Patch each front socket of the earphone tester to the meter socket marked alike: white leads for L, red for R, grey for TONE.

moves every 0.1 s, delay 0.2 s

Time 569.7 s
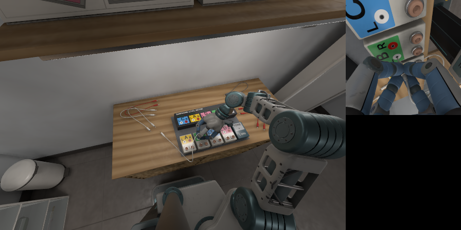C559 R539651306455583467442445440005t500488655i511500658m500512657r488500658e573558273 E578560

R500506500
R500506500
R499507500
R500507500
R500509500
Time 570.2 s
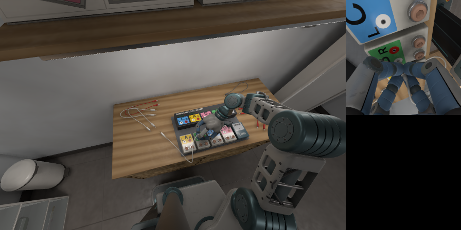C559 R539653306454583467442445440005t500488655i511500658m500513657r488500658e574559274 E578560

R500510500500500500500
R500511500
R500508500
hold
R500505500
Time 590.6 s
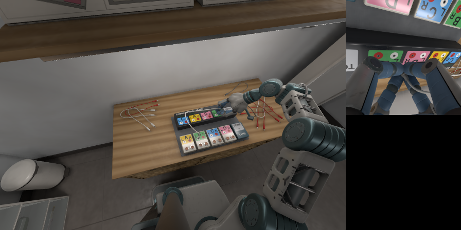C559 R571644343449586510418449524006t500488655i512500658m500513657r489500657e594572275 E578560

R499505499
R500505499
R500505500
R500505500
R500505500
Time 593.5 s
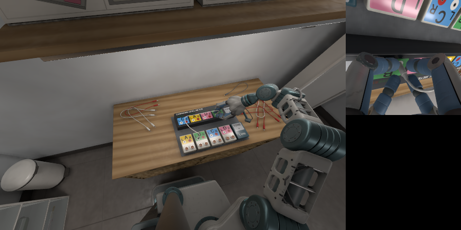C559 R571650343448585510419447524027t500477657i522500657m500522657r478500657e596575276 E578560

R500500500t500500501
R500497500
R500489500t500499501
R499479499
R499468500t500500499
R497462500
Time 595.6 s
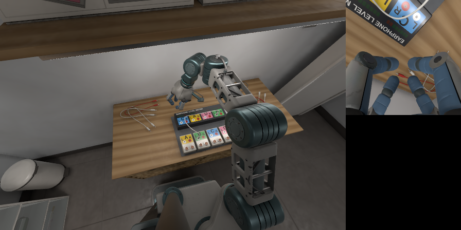C559 R503630347478598504404479484028t500476657i524500657m500524657r476500657e549561281 E578560

R445512504501489491500
R446517504500490492500
R448520504500491493500
R452524504500492494500e453543515
R459526503500494495500
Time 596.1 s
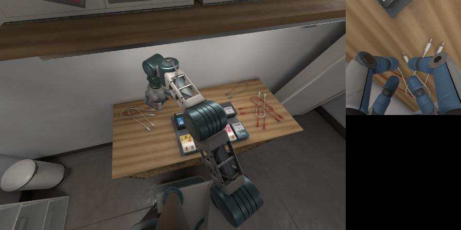C559 R474636349493600501407494465028t500476657i524500657m500524657r476500657e522571289 E578560

R473527503500496496500
R484526502500497498500
R495522501
R500517501
R501509500501500500500
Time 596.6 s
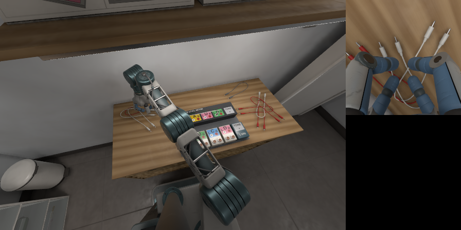C559 R459649350500600500410500457028t500476657i524500657m500524657r476500657e504591294 E578560

hold
hold
hold
R500500500t500498500i499500500m500503500r501500500
Rt500491500i496500500m500509499r504500500
Rm500519504
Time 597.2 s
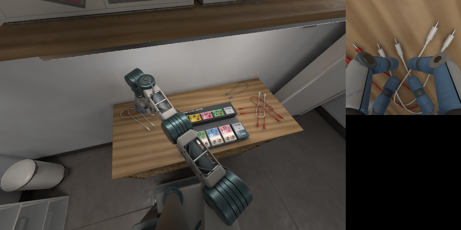C559 R459653350500600501410500456028t500476657i524500657m500524657r476500657e504598295 E578560

Rm500519504
Ri499500500m500519503r501500500
Rm500520502
Rm500520501
Rm500520500
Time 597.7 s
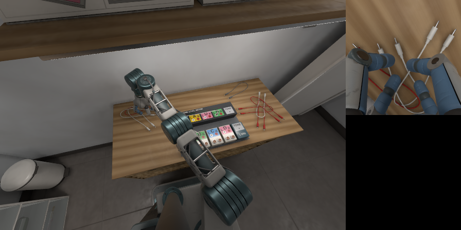C559 R459653350500600501410500457057t500467657i520500657m500543661r480500657e504598295 E578560

Rm500520498
Rm500520497
Rm500520496
Rm500519495
Rm500515496
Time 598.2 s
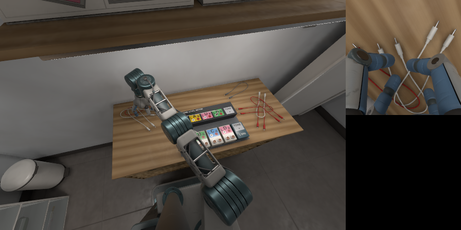C559 R459653350500600501410500457086t500467657i520500657m500572660r480500657e504598295 E578560

Rm500511497
Rm500508498
R502500500m500507498 B499500500
R503500501m500507497 B497500500
R504500501m500507497 B496500500
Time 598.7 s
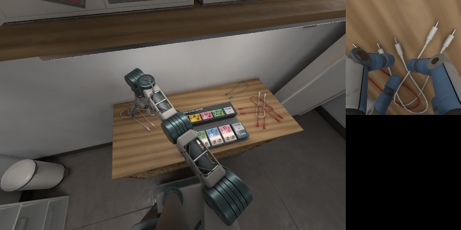C559 R459653350500600501410500457108t500467657i520500657m500594655r480500657e504598295 E578560

R504500500m500506497 B495500500
R507499501 B494500500
R508499502m500504499 B493500500
R509500502 B492500501
R510500502m500503499 B490500501
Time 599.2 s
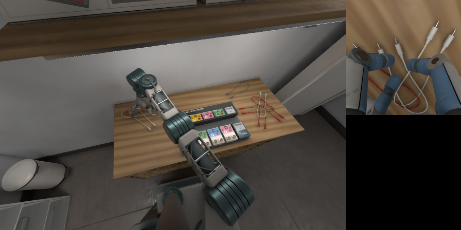C559 R461653351500600501410500456116t500467657i520500657m500603652r480500657e506598295 E578560

R510500502 B489500500
R512500502 B488500500
R514500502 B488500500
R515499503 B487500501
R514500503 B486500501
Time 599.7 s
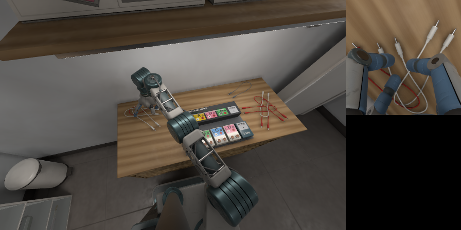C559 R466653352500600501410500456120t500467657i520500657m500606651r480500657e510598295 E578560

R514500503 B485500501
R516500503 B485500500
R518499504 B484500500
R519500504 B484500500
R517500503 B484500501
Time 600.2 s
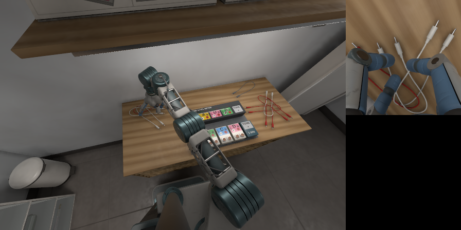C559 R474653353500600501410500456120t500467657i520500657m500607651r480500657e516598296 E578560

R516500503 B483500501
R517499504 B483500501
R517500503 B483500501
R519500503500501500500 B483500501
R518500504 B484500500
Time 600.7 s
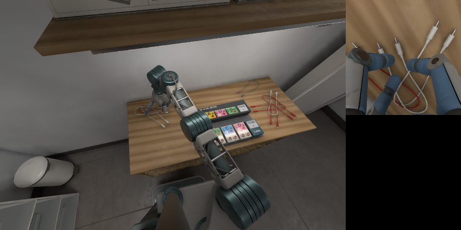C559 R483653355500600501410500456120t500467657i520500657m500607651r480500657e523598296 E578560

R517499504 B484500500
R518499504 B484500500
R517500503 B484500500
R515500503 B485500501
R516500503 B486500501
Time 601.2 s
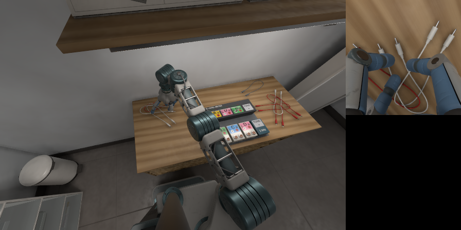C559 R493653357500600501410500457120t500467657i520500657m500607651r480500657e529597297 E578560

R514500503 B486500500
R514500502 B487500500
R513500502 B488500500
R512499502 B489500501
R510500502 B490500500
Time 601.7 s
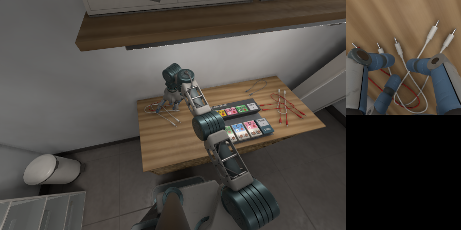C559 R501653359500600501410500457120t500467657i520500657m500607651r480500657e534598297 E578560

R509500502 B491500500
R510500502 B492500500
R508499502 B493500500
R505500501 B494500500
R504500500 B496500500
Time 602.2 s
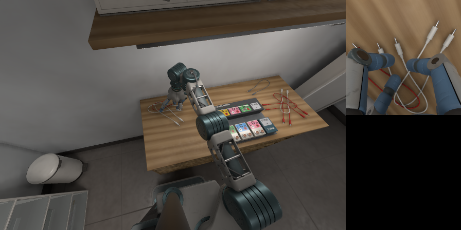C559 R506653360500600501410500457120t500467657i520500657m500607651r480500657e537597297 E578560

R503500500 B497500500
hold
R501500500
hold
hold
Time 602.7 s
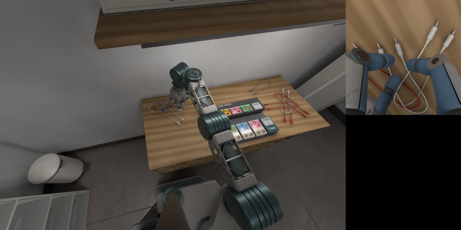C559 R508653360500600501410500457120t500467657i520500657m500607651r480500657e539597297 E578560

hold
R503504507500508500500
R506508514500516500500
R508511519500524500500
R508510519500527500500
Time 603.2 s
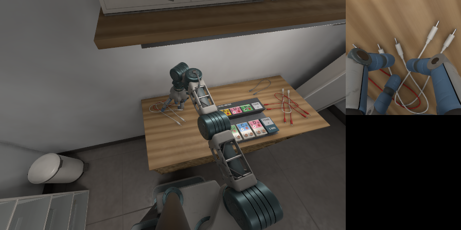C559 R509653362500600501408500461120t500467657i520500657m500607651r480500657e539598298 E578560

R507509517500523500500
R505507513500515500500
R503504507500508500500
hold
hold
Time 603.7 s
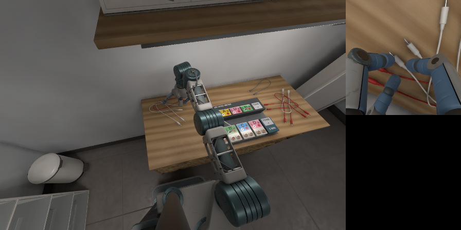C559 R512659370500600499400500499120t500467657i520500657m500607651r480500657e535601303 E578560

hold
R500505500
R501509500
R501511500
R500510500
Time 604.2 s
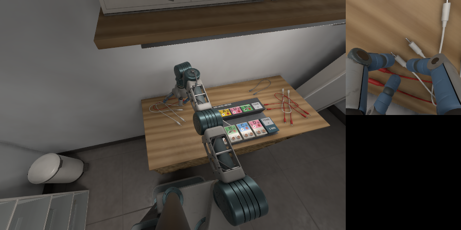C559 R513660371500600500400500501120t500467657i520500657m500607651r480500657e535603303 E578560

R500509500
R500508500
R500507500
R500506500
R500504500
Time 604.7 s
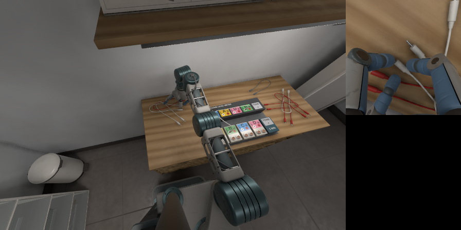C559 R513665371500600500400500501120t500467657i520500657m500607651r480500657e535608303 E578560

R500503499t500500501
hold
Rt500500502
R500501500
hold
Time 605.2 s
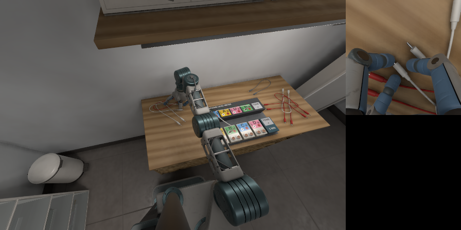C559 R513667371500600500400500501120t500468658i520500657m500607651r480500657e535610303 E578560

R500502500500501500500t500499500
Rt500499498
R500502500500500500500t500498497
hold
Rt500498499
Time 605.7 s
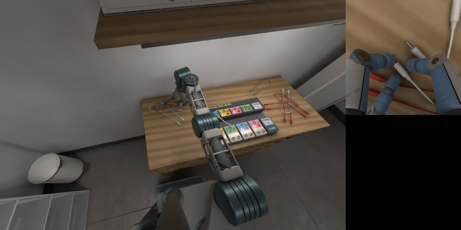C559 R513667371500600500400500502120t500468658i520500657m500607651r480500657e535611303 E578560

Rt500499501
Rt500501501
R500501500t500501501
R500502500t500503502
Rt500503503r500500501
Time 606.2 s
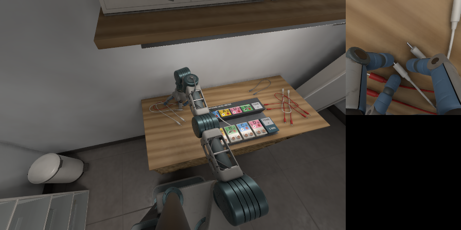C559 R513667371500600500400500502122t500466656i520500657m500607651r480500657e535611303 E578560

Rt500503503
hold
Rt500500499
Rt500498497r500500499
Rt500496495
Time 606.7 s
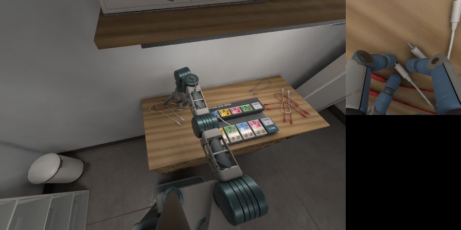C559 R513666371501600500400501502118t500469660i520500657m500607651r480500658e535612304 E578560

Rt500494495
Rt500495498
R500500500500500500500t500500502r499500500
Rt500503503i501500501
Rt500503503r499500501
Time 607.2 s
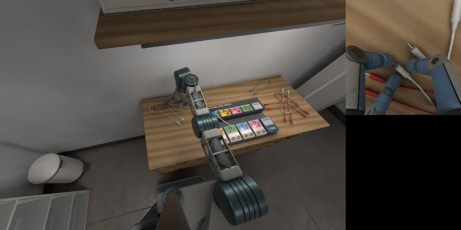C559 R513667371500600500400500502123t500464654i520500657m500607651r480500657e535612304 E578560

Ri502500501
Ri502500501
Rt500501500r501500500
Ri502500501
hold
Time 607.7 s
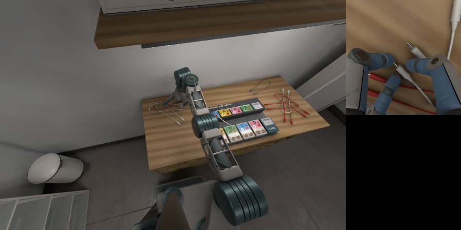C559 R513667371500600500400500502121t500467658i520500658m500607651r480500658e535612303 E578560

hold
hold
Ri502500500
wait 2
Rr499500500
Ri500500501
Ri499500500r498500500
Ri498500500
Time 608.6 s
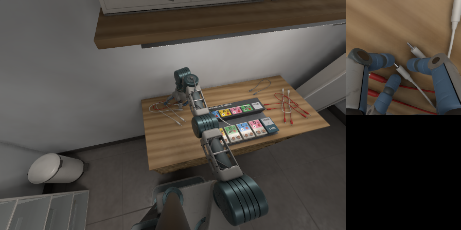C559 R513667371500600500400500502120t500467658i521500657m500607651r480500657e535612303 E578560

Ri497500500r499500500
Rr501500500
R500493500
R500484500
R500480500i501500500
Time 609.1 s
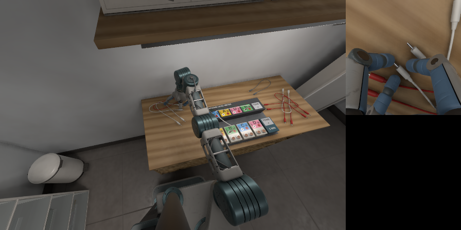C559 R513667371500600500400500502120t500467658i519500658m500607651r479500657e535612303 E578560

R500481500i502500500
R500487500
hold
hold
hold
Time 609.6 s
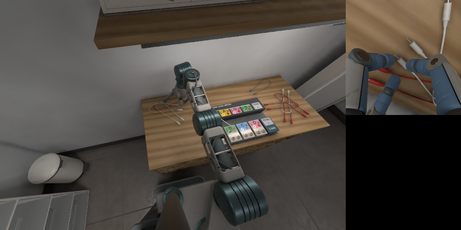C559 R513659371500600500400500502120t500467658i519500658m500607651r480500657e535604303 E578560

R500502492
R499504484
R500506478
R499508478
R499510483
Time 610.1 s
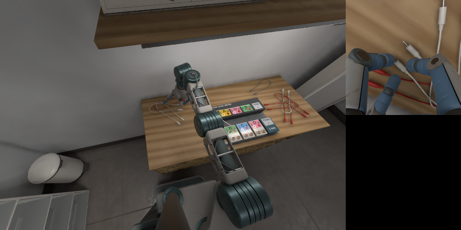C559 R513659368501600500400501502120t500467658i520500658m500607651r480500657e537605301 E578560

R500511491
R500511497
R500509499
R500507499
R500505500
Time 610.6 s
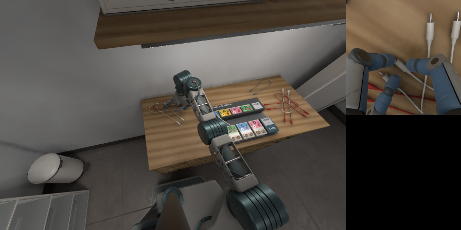C559 R513664361500600500400500502120t500467658i520500658m500607651r480500657e541609296 E578560

R500504500
R499503500
R500502500
hold
hold
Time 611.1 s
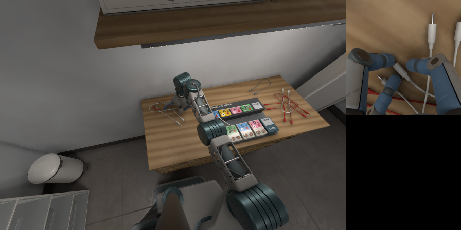C559 R513667361500600500400500502120t500468657i520500658m500607651r480500657e541612296 E578560

Rt500499501
Rt500498501
Ri497500500r504500500
Ri492500500r508500500
Rr508500500
Ri492500500r509500499
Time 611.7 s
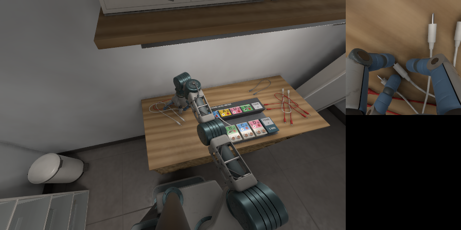C559 R513667361501600500400501502120t500467658i519500658m500607651r481500657e541612296 E578560

Ri492500499r509500498
R500502500t500499500i492500499r511500497
Rt500500499i489500497r513500495
Rt500501499i486500494r515500493
Ri483500490r518500490
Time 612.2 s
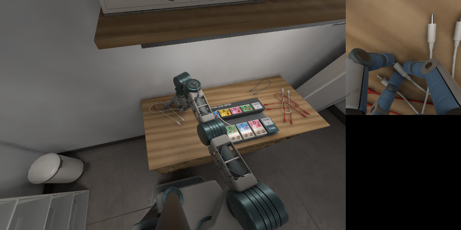C559 R513666361500600500400500502121t500466658i513500659m500607651r487500659e541611296 E578560

Ri483500491
hold
Ri482500490
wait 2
R500498500500495500500
R500494500500490500500
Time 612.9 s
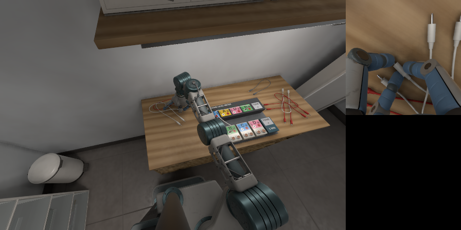C559 R512666361500600500400500502120t500467657i512500659m500607651r488500659e541611296 E578560

R500490500500484500500
R501489500500478500500
R501493500500476500500
R500497500500477501500
R500500500500486501500
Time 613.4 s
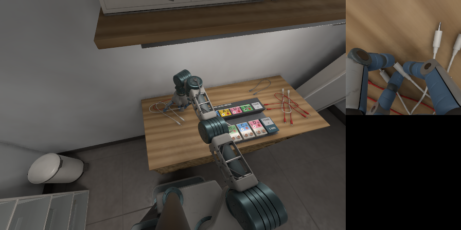C559 R513663361501600500403501475120t500467657i512500659m500607651r488500659e541608297 E578560

R500500500500495500500
hold
hold
hold
Ri493500495m500487507r507500495
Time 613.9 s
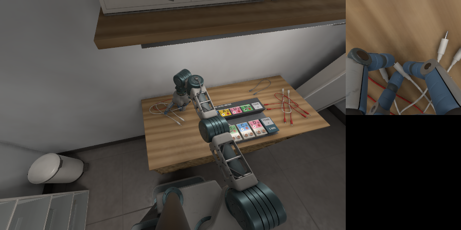C559 R513663361500600500409500459120t500467657i512500659m500607651r488500659e542607297 E578560

Ri492500495m500488506r508500495
Ri491500494m500481508r510500494
Ri487500492m500481507r514500492
Ri483500490m500480506r517500490
Rm500480505r517500490
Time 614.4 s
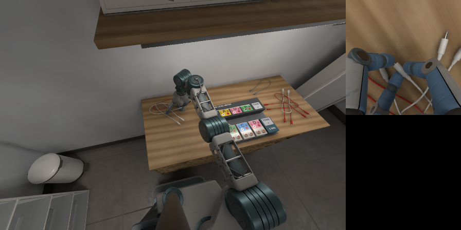C559 R513663361500600500409500459106t500467657i513500658m500592658r488500658e542607297 E578560

Rm500480503r517500490
Rm500480502
Rm500480501
Rm500480500
hold
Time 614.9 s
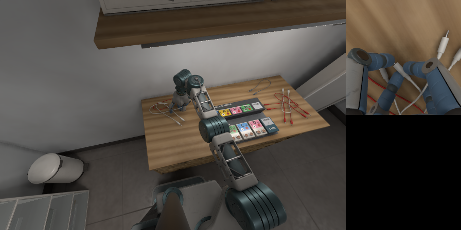C559 R513663361500600500409500459077t500467657i513500658m500563664r488500658e542607297 E578560

hold
Rt500500501i491500497m500495498r507500497
Ri487500495m500481497r511500495
Ri486500494r515500493
Ri483500491r516500491
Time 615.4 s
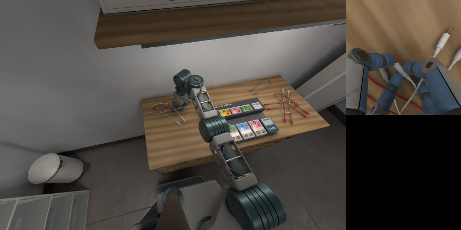C559 R513663361500600500409500459060t500467658i513500659m500547663r488500658e542607297 E578560

Ri483500490m500486497r517500490
Rm500486497r517500490
Rm500486497
hold
hold
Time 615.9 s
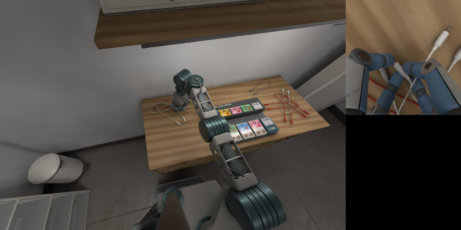C559 R513663361500600500409500459043t500467658i512500659m500529661r487500659e542607297 E578560

Ri492500495m500487496r509500495
Ri489500494m500488497r513500493
Ri487500492r517500490
Ri483500490m500488496
Rm500484494
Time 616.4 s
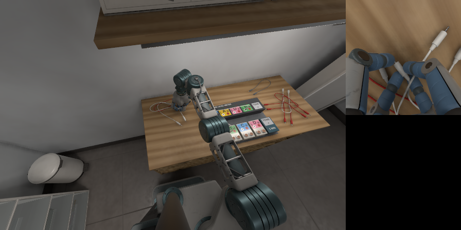C559 R513663361500600500409500459036t500467658i512500658m500523660r487500658e542607297 E578560

Rm500482492r517500490
hold
hold
Ri492500497r508500497
Ri488500494r512500494
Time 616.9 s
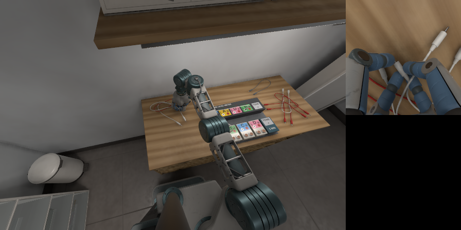C559 R513663361500600500409500459033t500467658i512500658m500519660r488500658e542607297 E578560

Ri485500492r516500492
Ri484500491r517500490
Ri483500490
Rt500514501r517500490
hold
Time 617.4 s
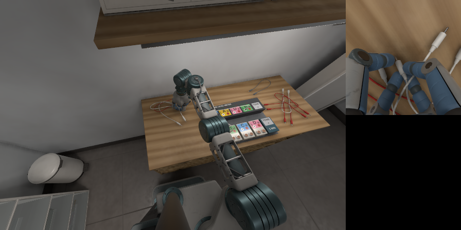C559 R513663361500600500409500459028t500467658i512500658m500514658r488500658e542607297 E578560

Rt500516499i483500490
Rt500509498
Rt500511497
Rt500514495
Rt500518493
